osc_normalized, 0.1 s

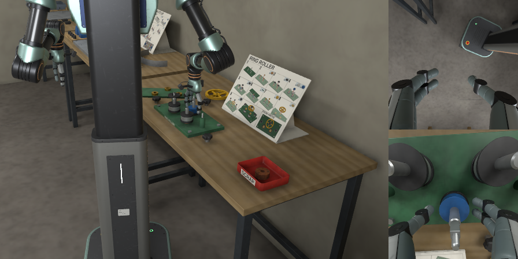R 229 -336 911, 1 -1 -100, 93 37 0, 72, tips 0 -45 145, 12 44 147, -12 44 147. L 283 271 1041, 0 0 -100, -95 -33 0, 55, tips 0 37 145, 12 -35 147, -12 -36 147. Base. Camera -1536 -80 1687, 88 -13 -45, -13 -99 3

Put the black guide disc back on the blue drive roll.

[0.001, 0.000, 0.017, 0.000, 0.000, 0.000, -0.18, 0.000, 0.000, 0.000, 0.000, 0.000, 0.000, 0.000, 0.000, 0.000, 0.000, 0.000, 0.000, 0.000, 0.000, 0.000, 0.11, 0.000, 0.000, 0.000, 0.000, 0.000, 0.000, 0.000, 0.000, 0.000, 0.000, 0.000, 0.000]
